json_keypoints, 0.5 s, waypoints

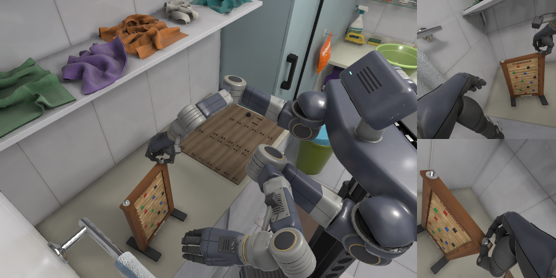R 598 -180 1116, 0 0 -100, 97 -25 0, 8, tips 19 30 107, 18 62 108, 7 45 63, -10 43 56, -22 42 51. L 464 167 1199, 15 -35 -92, -95 19 -23, 96, tips 15 12 123, 21 -106 124, 4 -106 125, -13 -107 122, -28 -104 102. Base. Camera 505 461 1852, -8 -71 -70, -99 11 0
{"right": {"points": [598.3, -179.7, 1236.4, 584.4, -176.0, 1116.4, 611.8, -183.2, 1116.4], "thumb": [18.9, 30.2, 106.8], "index": [17.9, 62.1, 108.0], "middle": [6.5, 44.8, 62.7], "ring": [-10.2, 42.9, 55.8], "little": [-22.0, 41.6, 50.8]}, "left": {"points": [446.9, 209.3, 1310.1, 408.9, 178.0, 1186.2, 519.7, 155.4, 1212.3], "thumb": [15.1, 12.0, 123.1], "index": [21.1, -105.7, 124.2], "middle": [4.0, -106.2, 125.3], "ring": [-12.5, -106.9, 121.5], "little": [-28.1, -104.4, 102.2]}, "base": [0.0, 0.0, 0.000]}

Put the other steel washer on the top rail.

{"right": {"points": [598.2, -178.7, 1234.4, 584.4, -175.1, 1114.4, 611.3, -182.1, 1114.3], "thumb": [18.4, 29.2, 106.8], "index": [17.9, 62.7, 108.0], "middle": [6.6, 44.8, 62.7], "ring": [-10.5, 42.3, 56.4], "little": [-21.4, 41.8, 51.6]}, "left": {"points": [446.2, 209.7, 1309.9, 408.8, 177.7, 1186.0, 519.6, 156.0, 1212.6]}, "base": [0.0, 0.4, 0.000]}
